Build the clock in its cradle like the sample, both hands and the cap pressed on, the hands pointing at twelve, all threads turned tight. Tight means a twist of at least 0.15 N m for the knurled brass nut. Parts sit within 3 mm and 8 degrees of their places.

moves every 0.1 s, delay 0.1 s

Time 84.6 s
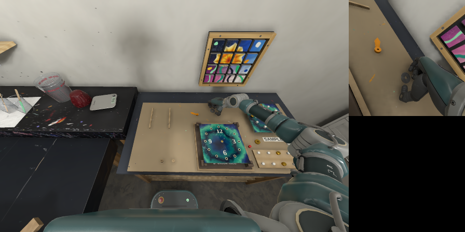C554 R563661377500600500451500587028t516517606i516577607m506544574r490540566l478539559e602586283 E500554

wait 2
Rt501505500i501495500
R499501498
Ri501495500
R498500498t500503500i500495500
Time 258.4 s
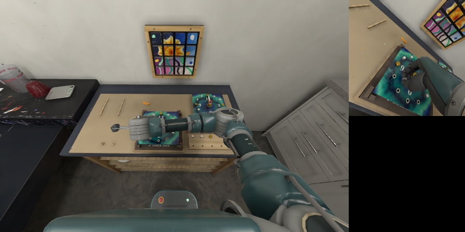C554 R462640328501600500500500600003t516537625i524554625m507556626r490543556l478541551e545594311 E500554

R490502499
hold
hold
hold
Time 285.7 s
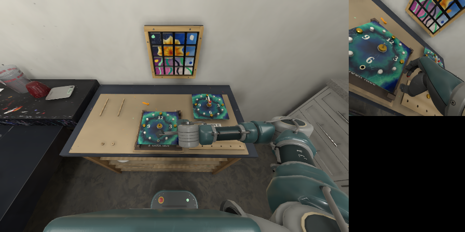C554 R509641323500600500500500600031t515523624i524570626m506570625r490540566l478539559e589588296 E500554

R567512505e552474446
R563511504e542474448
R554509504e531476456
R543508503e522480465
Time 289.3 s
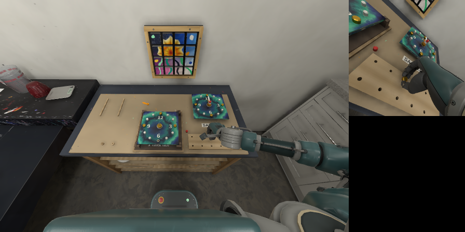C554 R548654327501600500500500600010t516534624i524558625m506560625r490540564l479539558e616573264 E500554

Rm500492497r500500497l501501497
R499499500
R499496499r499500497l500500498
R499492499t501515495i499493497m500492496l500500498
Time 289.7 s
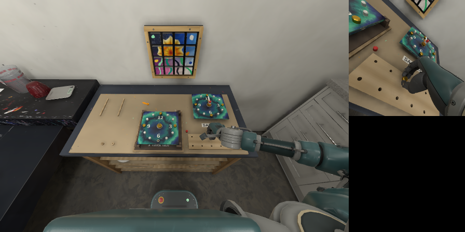C554 R548654327501600500500500600009t516534624i524558625m506560625r491540561l479540555e616573264 E500554

R499488499r500501497l500500498
R494488499t501516495m500491496l500501498
R486490498
R474491496i498494498r499501498l500501499
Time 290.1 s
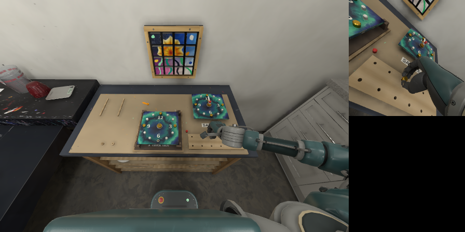C554 R547649327501600500500500600009t516534624i524557624m507560625r490541558l479540552e616573265 E500554

R464491495
R454489493e481515533
R445487492r500502499l500501499e472518542
R439486492e463521547
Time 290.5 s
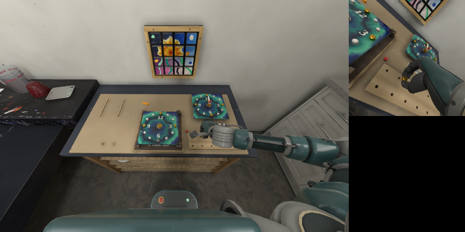C554 R532645325500600500500500600009t516534624i524558625m507560625r490542556l478541551e608579278 E500554

R436486491e454523548
R435486490e447523547
R435487490e440521544
R436489491e438518538
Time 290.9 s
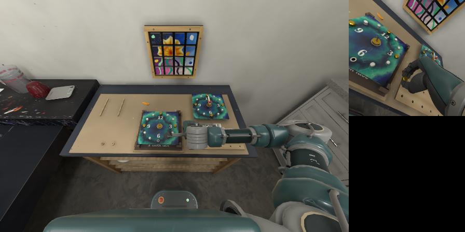C554 R509640321500600500500500600009t516534624i524558625m507560625r490543556l478542551e593586293 E500554

R439491491e438515530
R447497492e446513520
R458506493e457513511
R469511495e470511505
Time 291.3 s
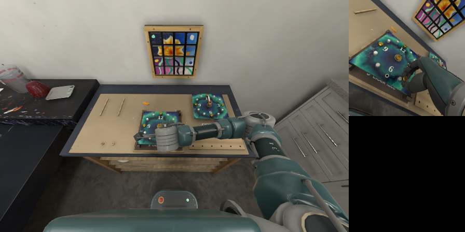C554 R485637318501600500500500600009t516534624i524558625m507560625r490543556l478542551e568593306 E500554

R479510496
R487506498
hold
hold
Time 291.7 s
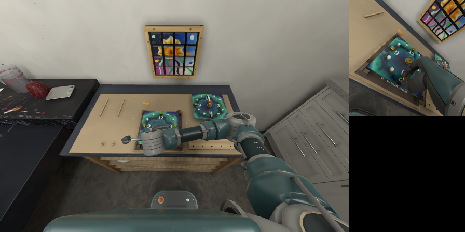C554 R476641317501600500500500600009t516534624i524558625m507560625r490543556l478542551e558597307 E500554

R499500499
hold
hold
R499501499
R499503500
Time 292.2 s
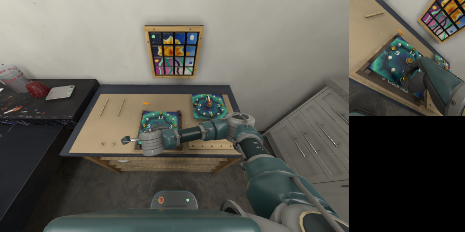C554 R475641317500600500500500600009t516534624i524558625m507560625r490543556l478542551e557597307 E500554

R499504500
R499504500
R499504499
R499504499
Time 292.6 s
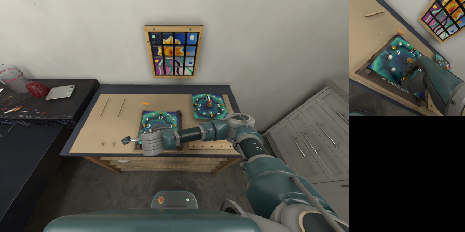C554 R475643317501600500500500600009t516534624i524558625m507560625r490543556l478542551e557598307 E500554

R499504499
R499503499
R499502499
hold
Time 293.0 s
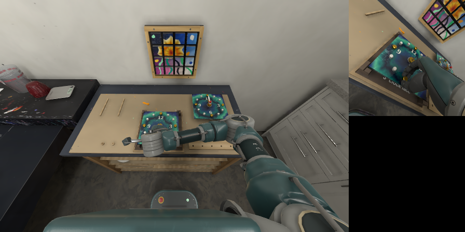C554 R475644317500600500500500600009t516534624i524558625m507560625r490543556l478542551e557598306 E500554

hold
hold
R499500499t500508498i499497499m499495498
Rt500499500i500499500m500499500
R499501499i500501500m500501500
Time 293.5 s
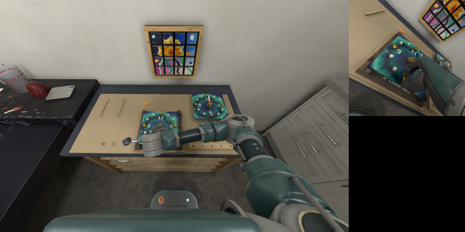C554 R475644317500600500500500600011t515533624i524558625m506560625r490543556l478542551e557599306 E500554

Rt500499500i500502500m501502500
Rt500499500i500503500m500503500
Rt500498500i500503500m500503500
Rt500491499i500509500m500508499r500498504l500498503
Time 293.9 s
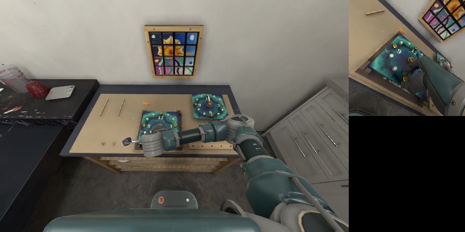C554 R475645317500600500500500600016t515531624i524561625m507563626r490543556l478542551e557599306 E500554

Rt500491500i500509501m500508500r500499503l500499503
R499496499t500494500i500507500m500505500r500498507l501498505
R499492499i500503500r500499504l501500503
R499489499r500500504l500500503
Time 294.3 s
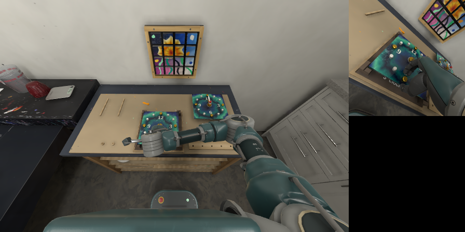C554 R475644317500600500500500600032t515523624i524570625m507571625r490541561l478540555e557599306 E500554

R499488499r500500502l500500502
R499490499r500500502
R499493499r500500502l500500501
R499497499r500500502l500500501
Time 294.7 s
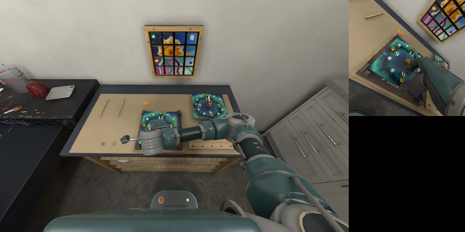C554 R475639317500600500500500600032t515523624i524570625m507571625r490541564l478540558e557597307 E500554

Rr500499501
Rr500499501
hold
Rl501499501
Rt499496501i499506502m499496498
Rt499486502i497517502m498483487
Rt500474501i496525501m499474468
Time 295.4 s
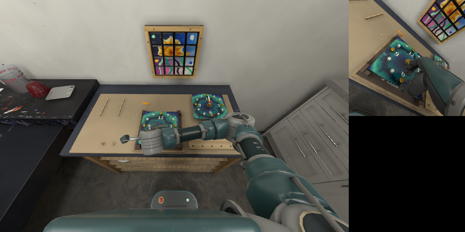C554 R475639317500600500500500600036t515520625i523575627m506567624r490540566l479539559e557597307 E500554

Rt501471498i495527497m500481462
Rt501480496i494517496m501492470
Rm501499482
Rt500496499m501499491
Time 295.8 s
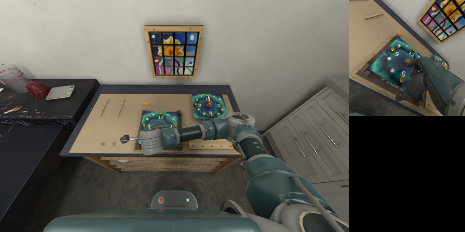C554 R475639317500600500500500600067t515492624i518603625m505544584r490540566l479539559e557597307 E500554

hold
Rm500500498 B500501500
B500507500
B500517500
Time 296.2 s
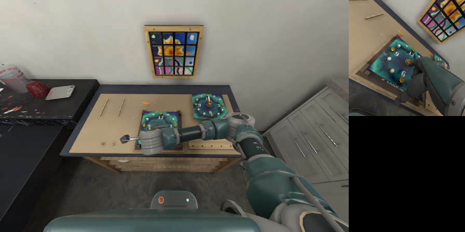C554 R475639317500600500500500600071t515487623i515605624m506543575r490540566l479539559e557597307 E500554

B500530500
B501542500
B501552499
B501559499
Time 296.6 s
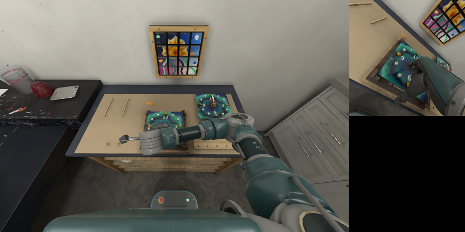C554 R474639317500600500500500600071t515488623i515605624m506544574r490540566l479539559e555597308 E500554

B501563499
B501565499
B501563499
B500559499
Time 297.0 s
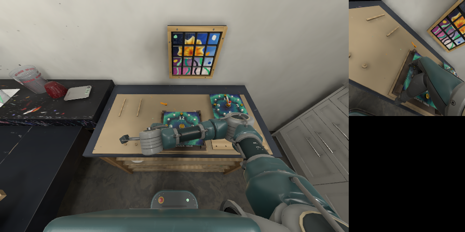C554 R475639317501600500500500600071t515488623i515605624m506544574r490540566l479539559e554597307 E500554

B500552499
B500543499
B501532500
B501520500
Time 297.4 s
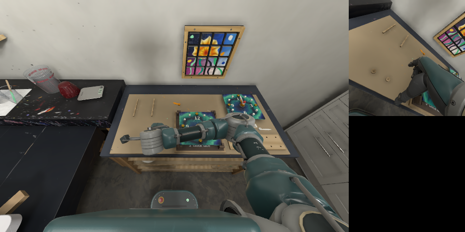C554 R476639317501600500500500600071t515488623i515605624m506544574r490540566l479539559e557597307 E500554

hold
hold
hold
hold
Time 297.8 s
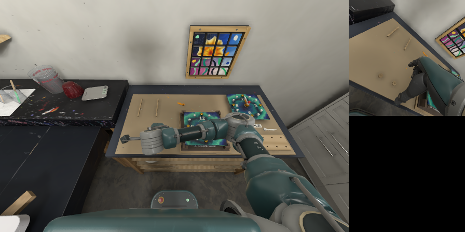C554 R475639317501600500500500600071t515488623i515605624m506544574r490540566l479539559e557597307 E500554

hold
hold
hold
hold
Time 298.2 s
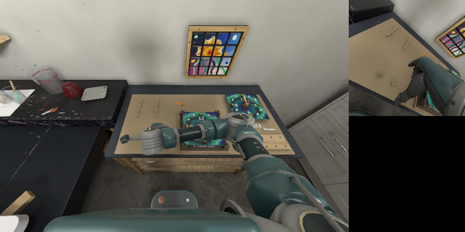C554 R475639317501600500500500600071t515488623i515605624m506544574r490540566l479539559e557597307 E500554

hold
R503500507t500503501i500497501
R507500515t500509501i500491501
R511500523t500511501i500488501
